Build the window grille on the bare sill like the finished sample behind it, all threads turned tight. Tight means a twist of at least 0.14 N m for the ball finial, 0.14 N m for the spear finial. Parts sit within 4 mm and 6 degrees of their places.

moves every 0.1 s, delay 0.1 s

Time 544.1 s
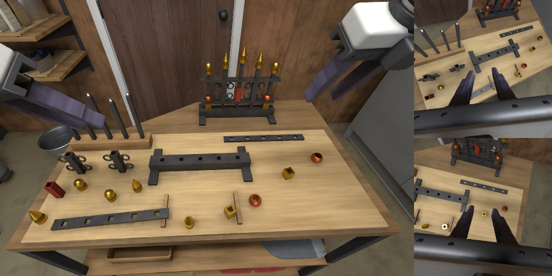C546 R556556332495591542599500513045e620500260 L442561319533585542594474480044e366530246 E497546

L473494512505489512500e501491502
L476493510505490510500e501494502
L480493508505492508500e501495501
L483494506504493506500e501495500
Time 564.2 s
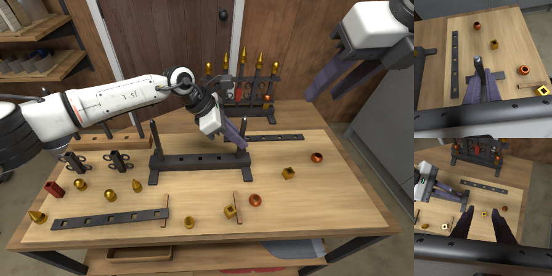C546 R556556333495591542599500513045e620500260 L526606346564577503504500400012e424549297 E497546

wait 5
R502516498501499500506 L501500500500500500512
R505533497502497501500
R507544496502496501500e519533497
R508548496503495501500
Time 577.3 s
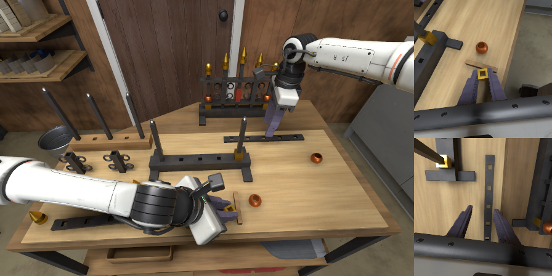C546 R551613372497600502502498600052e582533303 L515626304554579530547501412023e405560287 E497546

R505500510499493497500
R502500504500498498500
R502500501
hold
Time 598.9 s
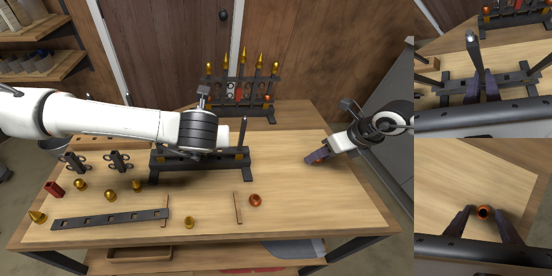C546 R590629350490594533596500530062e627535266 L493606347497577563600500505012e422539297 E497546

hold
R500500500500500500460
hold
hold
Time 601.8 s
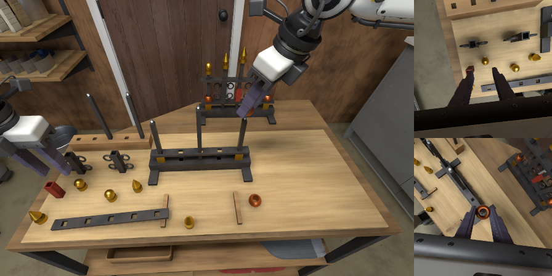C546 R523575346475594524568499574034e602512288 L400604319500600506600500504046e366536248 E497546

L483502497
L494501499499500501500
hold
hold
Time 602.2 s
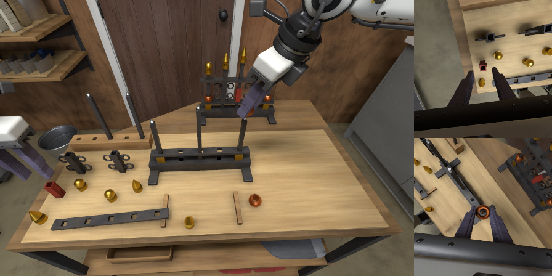C546 R523576346475594524568499574034e602512288 L392605317500600500600500504046e365536246 E497546

R500504499
R500508499499500501500
R500511499
R500512500
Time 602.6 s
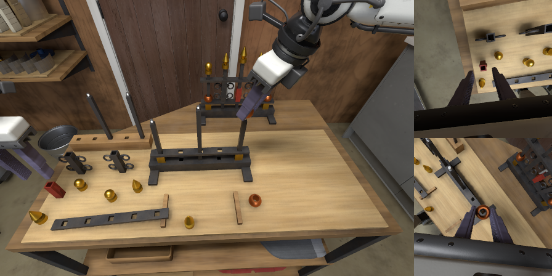C546 R523577346475594523568500574034e603513288 L392605317500600500600500504046e366536247 E497546

R500514500
R500517500e500503501
R500526500
R500533500
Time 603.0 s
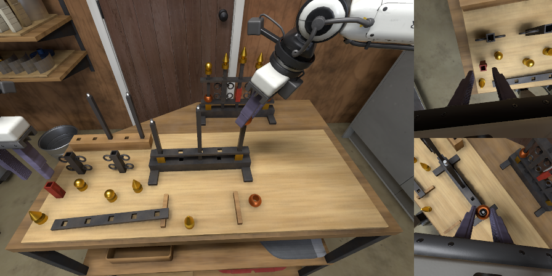C546 R523585346474594523568501574034e603516289 L392605317499600501600501504046e366536247 E497546

R500538500
R500538500
R500536500
R500531500
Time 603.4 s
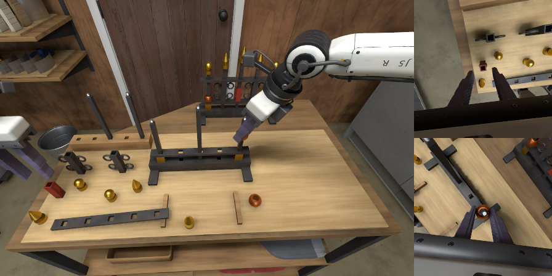C546 R523600346474594523568501574034e603521291 L392605317499600501600501504046e366536247 E497546

R500522500
R500514500
R500506500
hold
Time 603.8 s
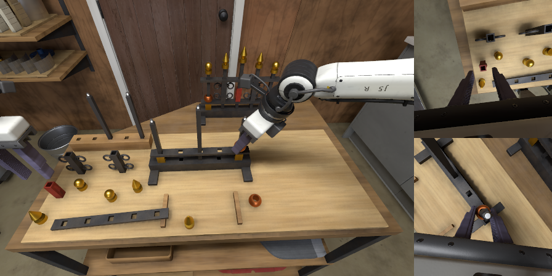C546 R523610346474594523568501574034e602526292 L392605317499600501600501504046e366536247 E497546

hold
L500511500
L500523500499501500500
L500527500
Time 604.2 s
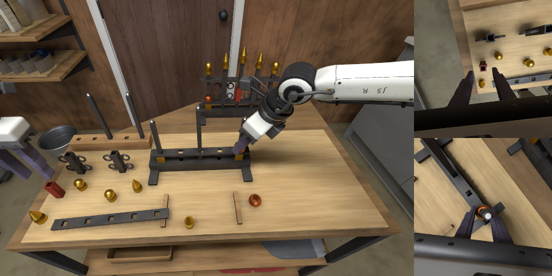C546 R523611346474594523568501574034e602526293 L392607317499600501600501504046e366537247 E497546

L500524500
L500518500
L500512500
L500506500
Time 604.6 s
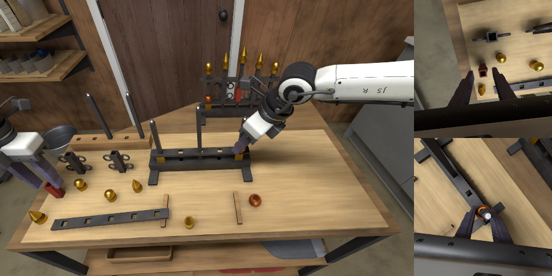C546 R523611346474594523568501574034e602526292 L392617317499600499600501503046e366539248 E497546

L500502500
hold
R500500500500500500514 L500500500500500499460
L500500500500500499460
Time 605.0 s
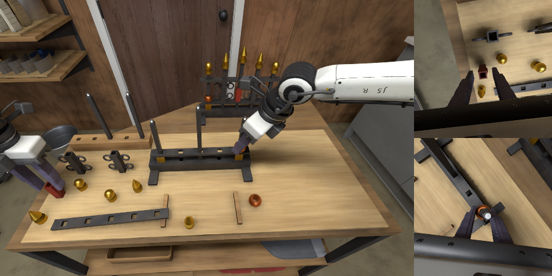C546 R523610346474594523568501574034e602526292 L392619317500600500600500503046e366539248 E497546

L500500500500500500460
L500499500500500500461
hold
L500500500
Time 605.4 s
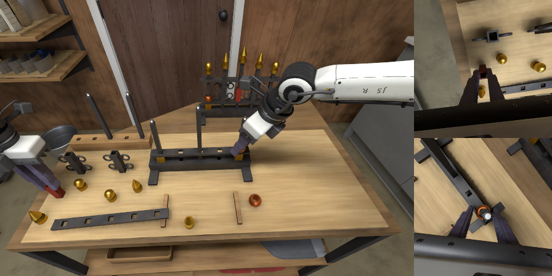C546 R523610346474594523568501574048e602526293 L392619317500600500600500504019e366540248 E497546

L500498500e499495501
Re499496500 L500487500
L501476500
L500473500
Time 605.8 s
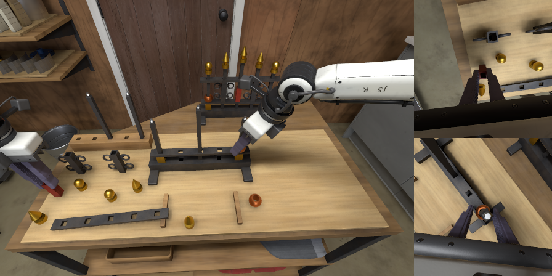C546 R523610346474594523568501574048e602525292 L392614317500600500600500503019e366537247 E497546

L500478499
L500487500
hold
hold
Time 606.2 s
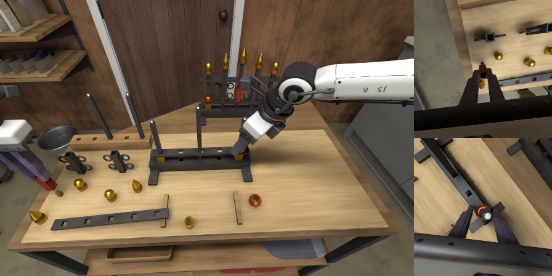C546 R523611346474594523568501574048e602526293 L392607317500600500600500504019e366536247 E497546

L500500500
R501498499 L501497500
R504486496 L505485501
R508475491500499500514 L512472503
R513481478500496500500 L527468507
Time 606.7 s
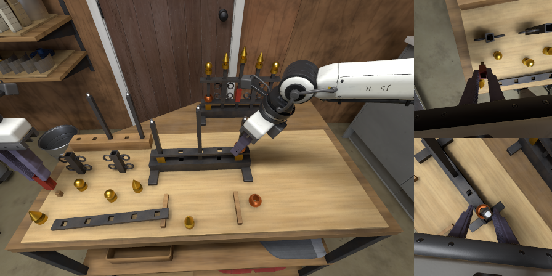C546 R524607345474594523568500574048e605523290 L394603318500600500600500504019e366534248 E497546

R515495465500493500500 L540472511
R516508458500491499500 L547474512
R516515455500490499500 L548474512
R515519454500490500500e523507476 L547474512
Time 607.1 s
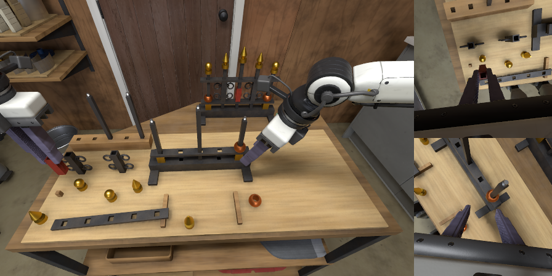C546 R531606329473594521559499581062e616525281 L411591322500600500600500504019e372530261 E497546

R515519456499490500500e521508476 L546474512e523485531
R512515464499492500500 L547474513e526482530
R509511473499494499500 L547474513
R505506485 L547475512
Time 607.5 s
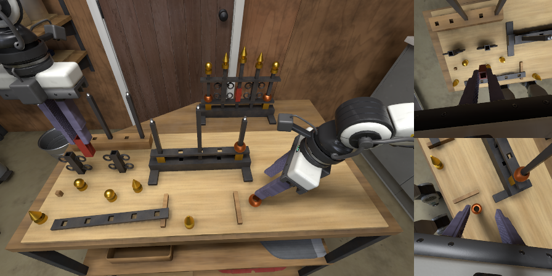C546 R536612314470594518549499587062e622528273 L428581327500600499600500504019e380525271 E497546

R502502495500498500500 L546475512
L546475513
L547474513
L547474512
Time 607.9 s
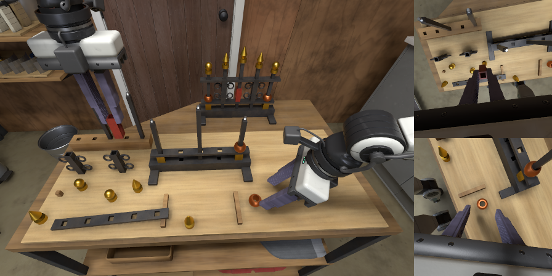C546 R537614310470594517546499589062e624529271 L449570332500600499600500504019e395518283 E497546

L547474512501499500500
L547474512e548480513
L547474512e551475507
L546474513e554478504
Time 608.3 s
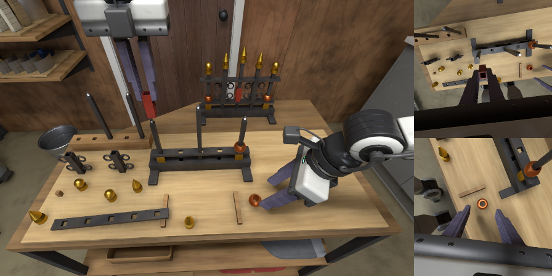C546 R537613310470594516546499589062e624529271 L472557338500600499600500505019e421508291 E497546

L545476513
L540486511
L532497509
L518512505
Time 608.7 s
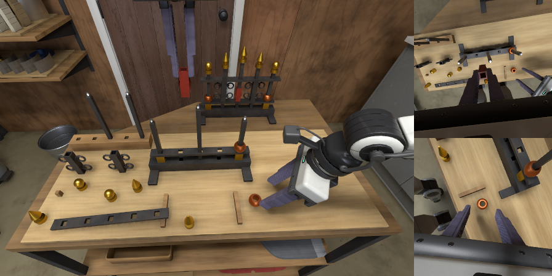C546 R537613310470594516546499589062e624529271 L489549343500600499600500504019e439504292 E497546

L506521502500500500500
L499515501
L499505500
hold
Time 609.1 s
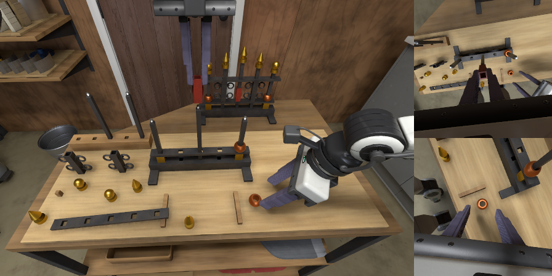C546 R537613310470594516546499589062e624529271 L493555344500600500600500504019e442507293 E497546

hold
L500503501
L499507501
L499510501
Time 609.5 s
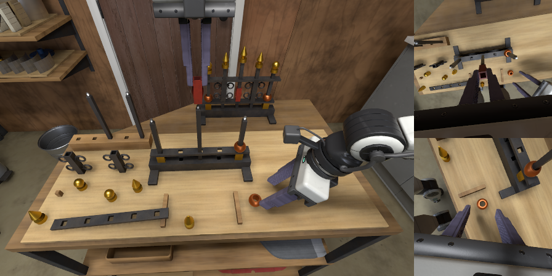C546 R537613310470594516546499589062e624529271 L494556344500600500600500504019e442507293 E497546

L500511500
L500512500
L500513500
L500520500
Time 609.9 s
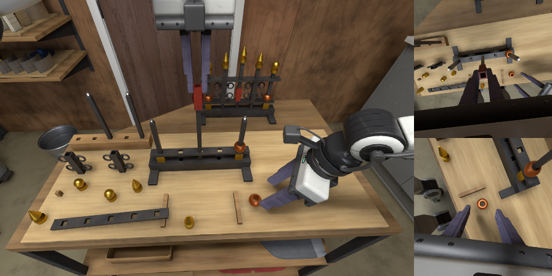C546 R537613310470594516546499589062e624529271 L493560344500600500600500504019e440509294 E497546

L500527500
L500532500
L500534500
L500535500
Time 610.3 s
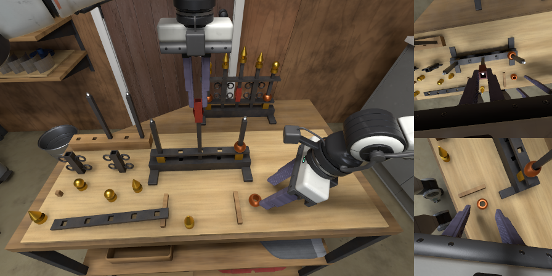C546 R537613310470594516546499589062e624529271 L493571344500600500600500504019e437514296 E497546

L500534500
L500534500501500499500
L500534500
L500531500500500500500
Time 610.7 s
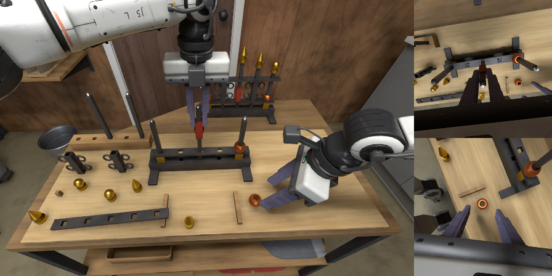C546 R537613310470594516546499589062e624529271 L493587344500600500600500504019e435522297 E497546

L500527500
L500519500
L500511500
L500504500
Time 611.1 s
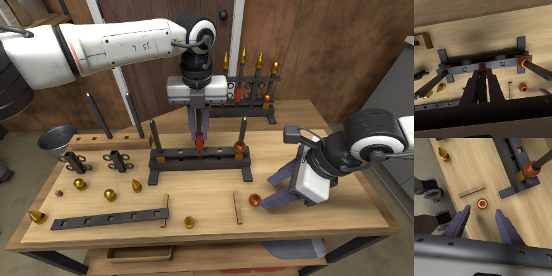C546 R537613310470594516546499589062e624529271 L493599344500600500600500504019e434528298 E497546

hold
hold
R495514501499501500500
R490526503
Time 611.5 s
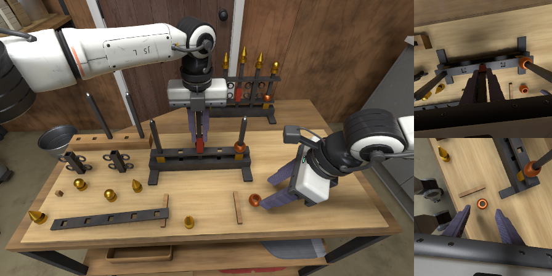C546 R537614310470594516546499589062e623529272 L493600344500600500600500504019e434528299 E497546

R490530504 L500500500
R491527504
R493521503e490505513
R495514502e492504509
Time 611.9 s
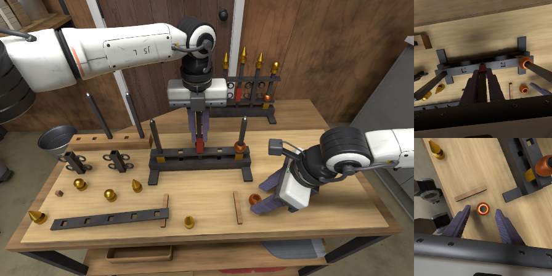C546 R533626311470594515546500589062e618533279 L493600344500600500600500504019e434528299 E497546

R498507502
hold
hold
R500499500500500500460 L500500500500500500512
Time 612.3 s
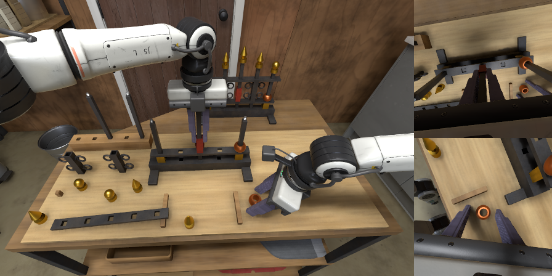C546 R532629312470594516547500589062e617534280 L493600344500600500600500504019e434528299 E497546

R500500500500500500460
R500500500500500500460 L500500500
hold
R500500500500500500460
R500500500500500500465
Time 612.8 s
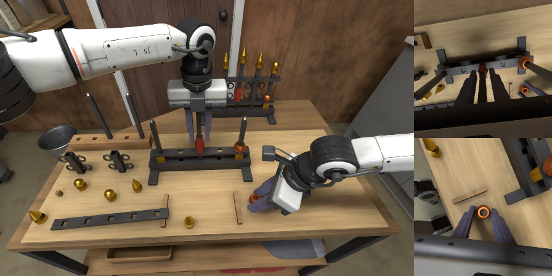C546 R532629312470594516547500589035e617534280 L493600344500600500600500504031e434528299 E497546

hold
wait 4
R500484500 L500485500
R500467500 L500469500
R500457500 L500459500
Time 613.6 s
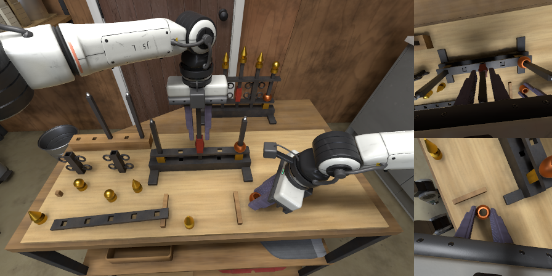C546 R532622312470594516547500588035e619532278 L493593344500600500600500504031e434525298 E497546

R500456500e504480491 L500457499
R500455500e503479491 L500456500
R499455500 L500457500
R499456500 L499457500
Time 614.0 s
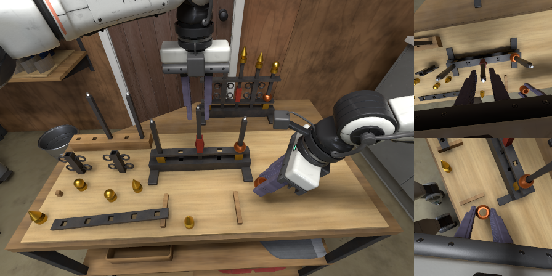C546 R532605312470594516547500588035e620525275 L493577344500600500600500504031e435518297 E497546

R500456500 L494460501502500500507
R498456501 L480473503505500500500
R494457503e495481499 L464489506509500501500
R482462508 L454507509511500501500
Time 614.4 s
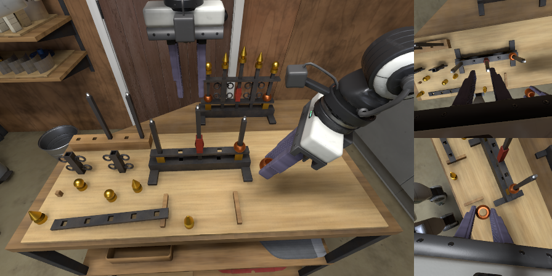C546 R531586312470594516547500589035e621519272 L487563345500600506600500504038e433510294 E497546

R470469514 L452518510512500500500
R459479519 L452523509512500500500
R453487522 L452523509512500501500e451509482
R451492522 L452523509512500501500e454510479
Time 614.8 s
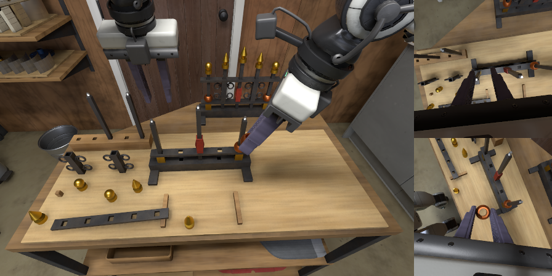C546 R517574319470594515546500589035e610510280 L467570349499597524600500504038e410512289 E497546

R450492522 L453522509512500500500
R450492523e452490522 L453522508512500500500
R451492523e451492519 L452522508512500501500
R451491523e451496516 L452522508512500501500
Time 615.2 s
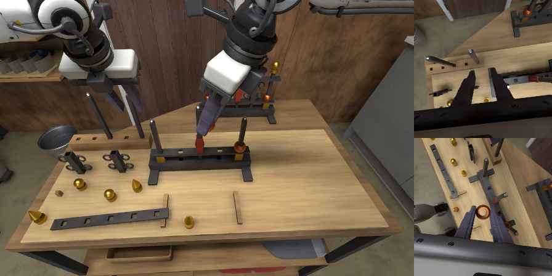C546 R496571328471594515546501589035e589505292 L446580353499591542600500504038e391518279 E497546

R451492523e448500514 L453522508511500501500
R451492523e448502510 L453521509512500501500
R452493523 L454520508512499500500
R459501520 L461517506510500500500
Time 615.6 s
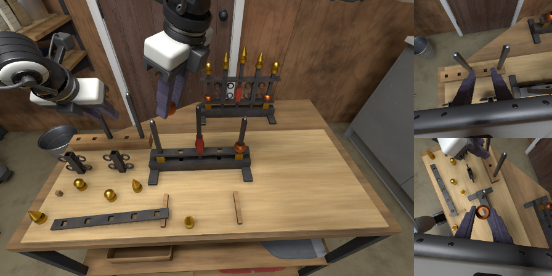C546 R474567338470594515546501589035e566504298 L425589357498582557600500504038e376526266 E497546

R470510515 L471512505507500501500
R485519510 L485506503504500501500
R496523505
R501515501
